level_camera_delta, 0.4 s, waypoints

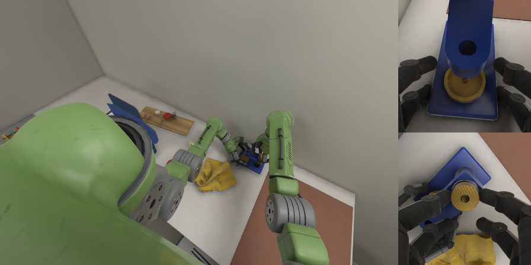R 294 677 388, 0 100 0, 27 0 -96, 28, tips 18 -21 147, 18 23 147, -18 21 147, -18 -21 146. L 249 766 431, 69 62 -37, -47 0 -88, 59, tips 18 38 147, 18 -37 146, -18 -44 147, -18 43 147. Base. Head 39 51. Camera 1654, 0 78 62, 100 0 0

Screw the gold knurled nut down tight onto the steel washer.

R500500512500579500483t500510496i500486495m500487496r500513496 L500500500500499501501t500500500i500500500m500543488r500458488 B500500500
